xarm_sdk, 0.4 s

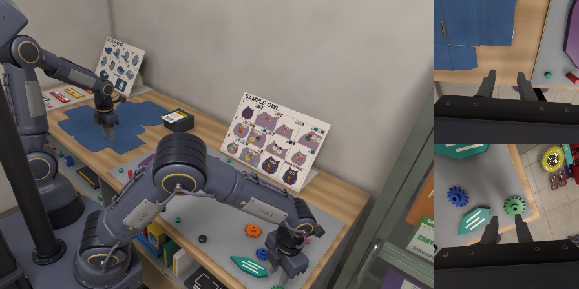R 353 -537 83, 0 1 -100, -35 -94 -1, 30. L 375 331 112, 0 0 -100, 0 -100 0, 38. Base. Camera -141 -694 799, 65 53 -55, 67 -74 7
right.set_servo_cartesian([353.3, -537.1, 83.0, -179.5, 0.0, -20.4])
right.set_gripper_position(229)
left.set_servo_cartesian([374.7, 331.1, 112.3, -179.9, 0.1, -0.1])
left.set_gripper_position(297)
base.move(0.0, 0.0, 0.0)

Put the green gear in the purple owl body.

right.set_servo_cartesian([347.4, -557.0, 55.4, -179.9, 0.3, -20.3])
left.set_servo_cartesian([374.9, 330.9, 112.3, -180.0, 0.1, -0.1])
base.move(0.0, -0.1, 0.0)
